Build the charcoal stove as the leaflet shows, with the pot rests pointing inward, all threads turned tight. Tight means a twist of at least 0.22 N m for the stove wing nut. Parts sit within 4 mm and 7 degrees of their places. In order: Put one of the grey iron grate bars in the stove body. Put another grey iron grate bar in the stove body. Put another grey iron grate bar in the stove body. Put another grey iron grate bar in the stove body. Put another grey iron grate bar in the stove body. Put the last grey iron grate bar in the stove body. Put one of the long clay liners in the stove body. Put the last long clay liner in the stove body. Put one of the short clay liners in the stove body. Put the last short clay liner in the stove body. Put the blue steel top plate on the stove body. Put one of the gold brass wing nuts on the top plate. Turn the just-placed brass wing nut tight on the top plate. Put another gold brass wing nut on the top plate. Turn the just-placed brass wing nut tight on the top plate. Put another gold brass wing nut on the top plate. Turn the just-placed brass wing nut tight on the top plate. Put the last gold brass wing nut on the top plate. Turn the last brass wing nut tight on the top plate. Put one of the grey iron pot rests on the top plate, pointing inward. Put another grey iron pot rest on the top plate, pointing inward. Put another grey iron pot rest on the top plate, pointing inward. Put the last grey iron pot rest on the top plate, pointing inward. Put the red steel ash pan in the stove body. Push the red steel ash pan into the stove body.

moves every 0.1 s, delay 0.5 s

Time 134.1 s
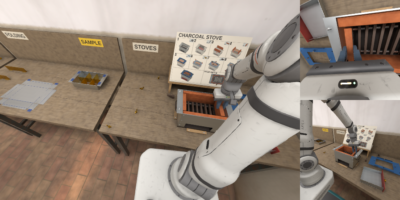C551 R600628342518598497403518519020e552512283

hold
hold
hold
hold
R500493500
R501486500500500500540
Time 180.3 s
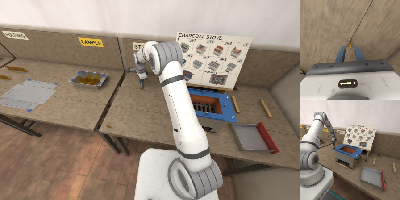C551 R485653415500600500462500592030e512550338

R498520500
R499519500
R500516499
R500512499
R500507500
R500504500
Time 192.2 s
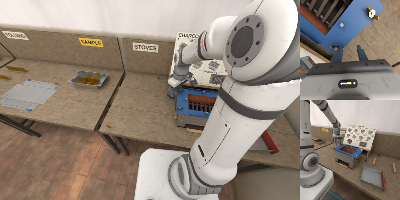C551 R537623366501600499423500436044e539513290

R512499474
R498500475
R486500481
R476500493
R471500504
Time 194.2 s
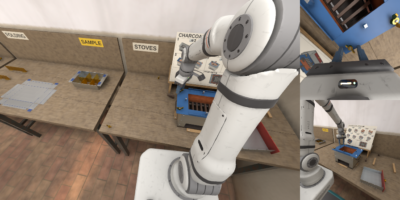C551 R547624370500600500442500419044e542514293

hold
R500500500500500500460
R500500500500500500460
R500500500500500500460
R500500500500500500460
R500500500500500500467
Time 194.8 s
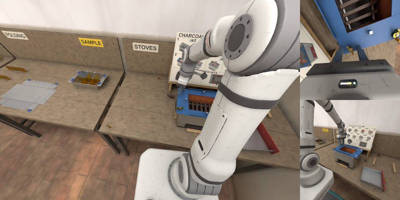C551 R547624370500600500457500410044e542514293

hold
hold
hold
R501500501500512499500
R501500501500534499500
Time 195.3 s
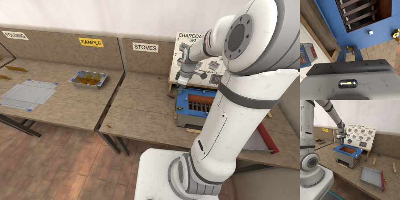C551 R547624370500600500457500410016e542514293

R501500501500550499500
R501500501500557499500
R501500501500558499500
R501500501500558499500
R501500501500557499500
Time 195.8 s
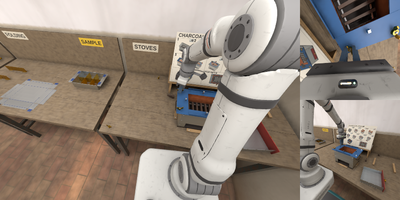C551 R547624370500600499439500420013e542514293

R501500501500557499500
R501500501500557499500
R501500501500558499500
R502500501500558499500
R502500501500558499500
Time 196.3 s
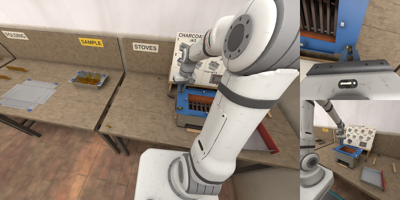C551 R547624370500600499400500508013e542514293

R502500501500557499500
R502499501499557499500
R502499500499552500500
R502499500500541500500
R502499500500531499500
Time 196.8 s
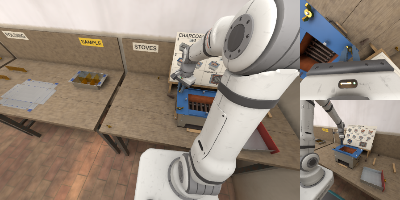C551 R547624370500600499454500589013e542514293

R502499500500525499500
R502499500499520499500
R502499500500515500500
R500500500500494500500
hold
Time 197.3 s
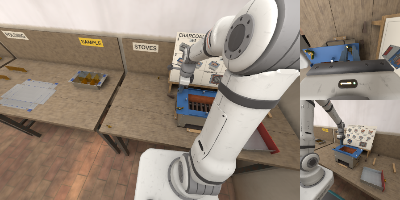C551 R547624370499600500531500595013e542514293

hold
hold
hold
R500500500500500500513
hold
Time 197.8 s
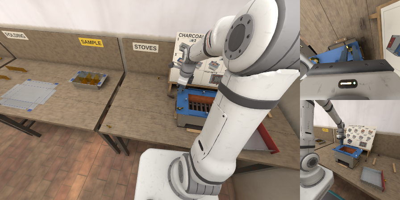C551 R547624370499600500540501592013e542514293

hold
hold
hold
hold
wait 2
R500488500
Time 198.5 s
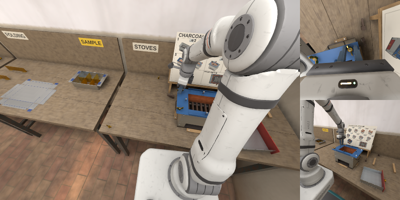C551 R547624370499600500540501592026e542514293

R498477499500498500504
R491472496500493500500
R480477493500486500500
R466490488500476500500
R455504484500468500500
R449512482500465500500
R448513482500464501500
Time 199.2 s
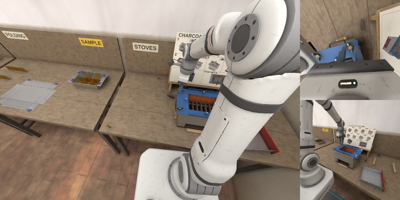C551 R545617369499600500536500593026e541513289

R448514481500463501500
R448515481500462501500
R448517482500461500500
R448517482500460501500
R449519482500458501500
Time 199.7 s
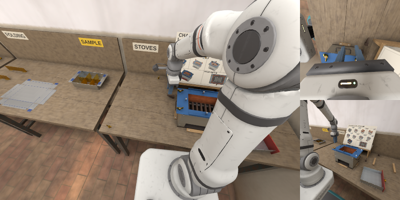C551 R523618362500600500483500599030e537512283

R450520481500457501500
R451522482499456501500
R451523482499455501500
R450523482500455501500
R450523482500454501500
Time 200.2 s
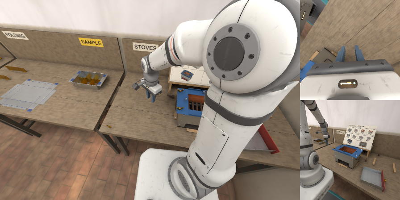C551 R497626353500600500423500564030e529513285

R451522482500454501500
R451522482500454501500
R450521482500454501500
R450521482500454501500
R452520483500457501500
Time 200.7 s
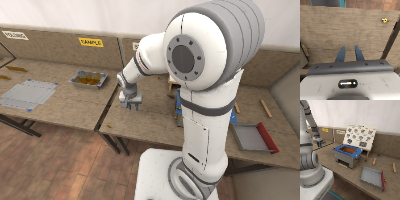C551 R471637343500600500401500489030e516517291

R457517485500461501500
R470512489500471501500
R482508493500483500500
R492505497500493500500
R497504499500497500500
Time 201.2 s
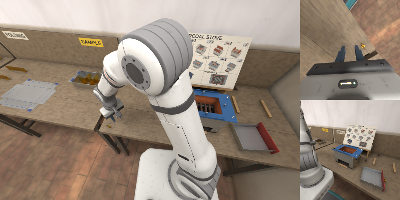C551 R446648334500600500440500420030e498524294

hold
R501501500
R500500500
hold
R500501500
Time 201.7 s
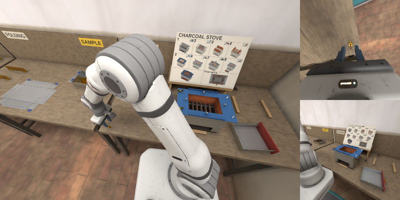C551 R437653331501600500466500406030e491528295

R499507500499500501500
R497514500
R497519500
R498520500
R500517500
R501512500
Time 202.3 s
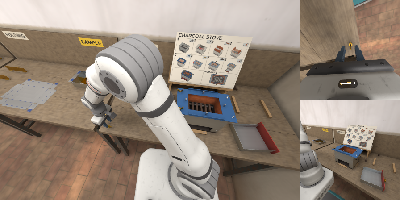C551 R437654331500600500466500406030e490529295

R500507500
R500504500
hold
hold
hold
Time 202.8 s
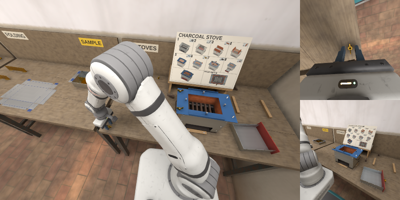C551 R436663331500600499466499406030e486533298

R500500500500500500470
hold
hold
hold
hold
hold
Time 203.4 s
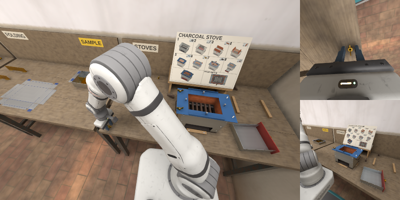C551 R436664331500600499467499406030e485534298

R501494500
R503485500
R512477501500499500500
R526474502
R539473502500498500500
R545472503500498500500
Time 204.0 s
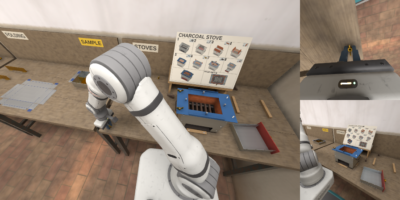C551 R436663331500600499467499406014e486533298

R547472503500498499500
R547472503500498499500
R547472503500497499500
R548471503
R548472503501498500500
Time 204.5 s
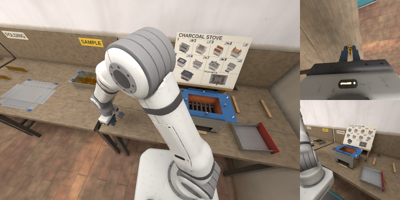C551 R450651332499600499469499405014e500523294

R547472503501498500500
R548473503500498499500
R548474502500498499500
R549475502
R550475501500499499500
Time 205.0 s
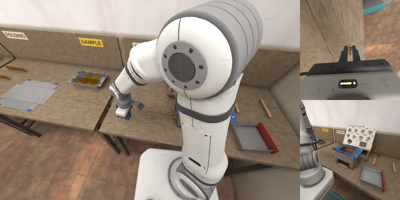C551 R475636333499600500473500404014e521514284

R550477500500499499500
R551479500500499499500
R551479499
R552480499
R552482498
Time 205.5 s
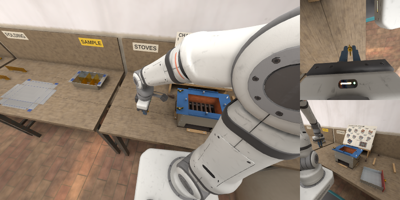C551 R500623334499600500475500403014e537510269

R553484498
R554487497
R555490497500499499500
R555493497
R555496497
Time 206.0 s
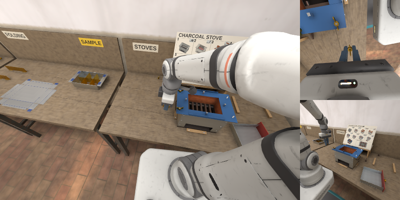C551 R526613333499600500476500403014e543510253

R556499496500499499500
R556502496
R556506496500499499500
R555509496500499499500
R555511495500499499500
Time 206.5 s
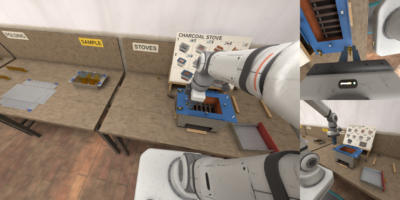C551 R551608331499600500477500403014e539511247

R556511495500499499500
R554511495500499499500
R550510496500498499500
R539509497
R526508498
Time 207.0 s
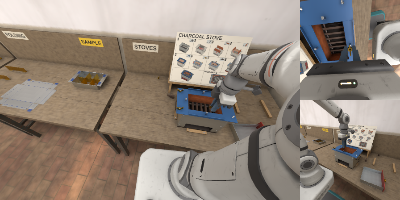C551 R582611328499600500479500402014e537510258

R513507500
R505505500
R502503500
hold
hold
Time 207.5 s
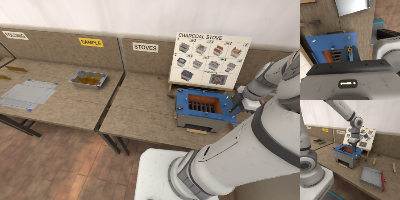C551 R603616325499600500481500402014e546510269

R500500501
hold
hold
hold
R505502498
R510504496
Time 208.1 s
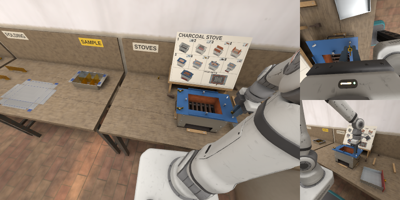C551 R605618325500600500481500402014e548510270

R509505497
R504505498
R500504500
R499504500
R500504500
R500505500
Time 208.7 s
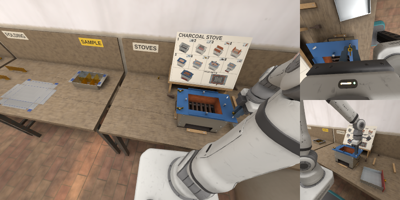C551 R607619324500600500481500402014e549510272

R500506500
R500508500
hold
R500502500
hold
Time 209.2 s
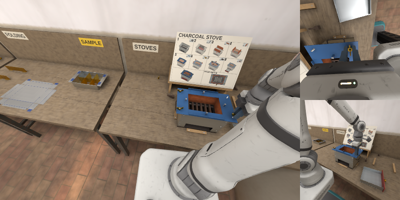C551 R607621324500600500481500402014e551510272

hold
R500502500500522500500
R500502500500544500500
R500502500500556500500
R500502500500557500500
R500502500500557501500
R500502500500553501530
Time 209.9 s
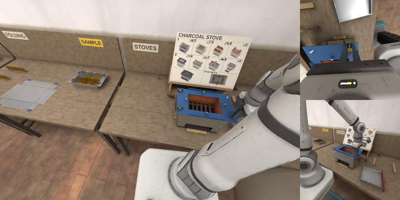C551 R607623324500600500479500402014e552511273

R500502500500535500500
hold
R500500500
hold
hold
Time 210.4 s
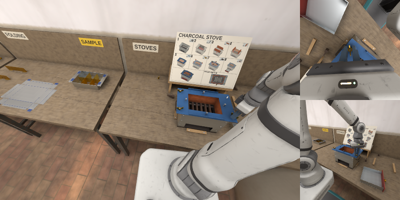C551 R607623324500600501408500462014e551511273

hold
R503499501
R506500503499500500500
R508500512
R509500522
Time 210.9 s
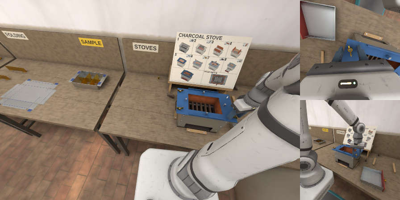C551 R607624324500600501402500482044e551511273

R514500520
R521500509
R523499493
R520500481
R508500474
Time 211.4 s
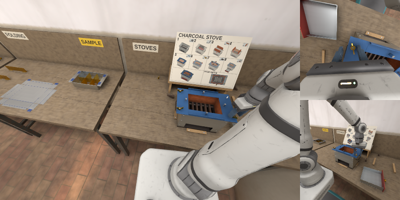C551 R610623329500600500402500482044e555511277

R497500472500500500500
R486499479
R479499490
R477500506
R480500518
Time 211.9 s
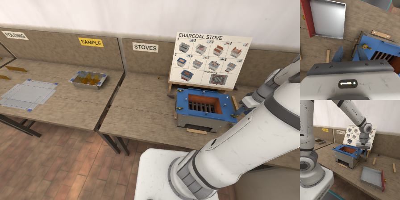C551 R619624326500600500402500482044e559512279

R491500527
R502500529
R514500521
R522500509
R523500494
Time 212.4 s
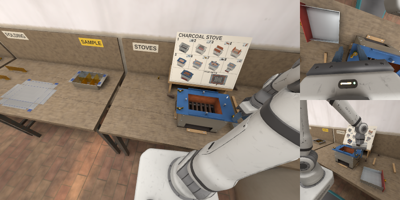C551 R610623323500600500402500482044e553511274

R520500482
R509499474
R497499472
R486500479
R478500490
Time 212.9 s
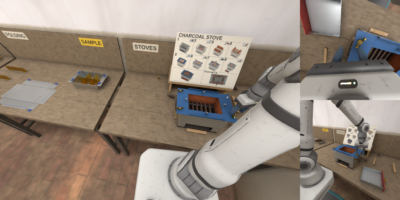C551 R616624330500600500402500482044e559513280

R477500506
R480500518
R491500526
R502500529
R514500521
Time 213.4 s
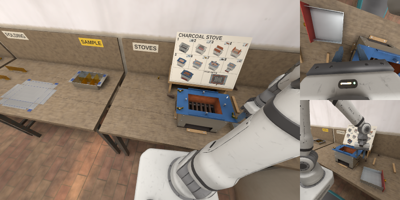C551 R615623320500600500402500482043e556511275

R522500510
R523499494
R520500482
R509500473
R498500471
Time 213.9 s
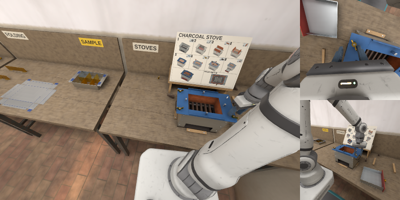C551 R612624330500600499402500482044e556512278

R486499479
R478499491
R477500506
R480500518
R491500527
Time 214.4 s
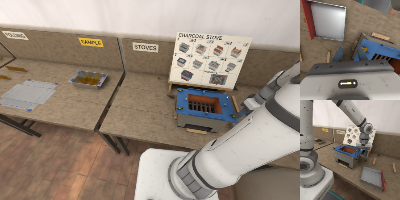C551 R618624322500600500402500482044e557512276

R502500529
R514500521
R522500509
R524499494
R523500481
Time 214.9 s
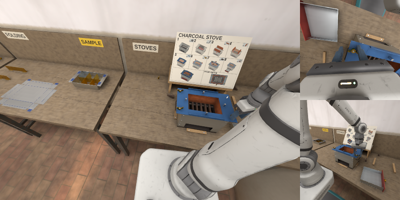C551 R610623326500600500402500482044e553511275

R516500473
R508500472
R493499477
R480500484
R471499494
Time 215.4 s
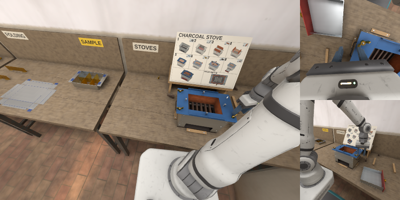C551 R619624328500600500402500482044e560513279

R471500504500499500500
R479501512500492500500
R488502515500485500500
R495502513500481500500
R498501508500480501500
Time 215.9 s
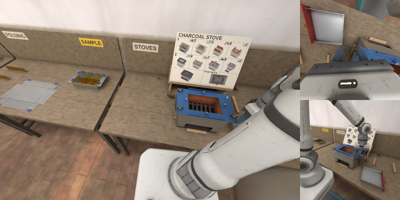C551 R614623318500600500402500482044e553511273

R499500503500480501500
R500500501500482500500
R499500501500489500500
hold
R500500500
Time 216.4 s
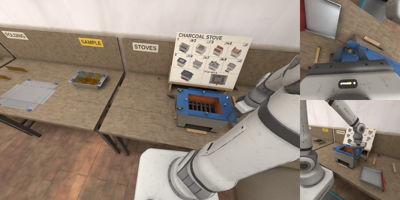C551 R608624324500600500409500458044e552511274

hold
R500500500500500500460
R500500500500500500460
R500500500500500500460
hold
hold
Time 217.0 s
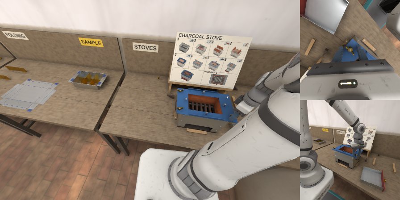C551 R607624324500600500418500443044e552511274

hold
hold
hold
R501500500500504500500
R501500500500522500500
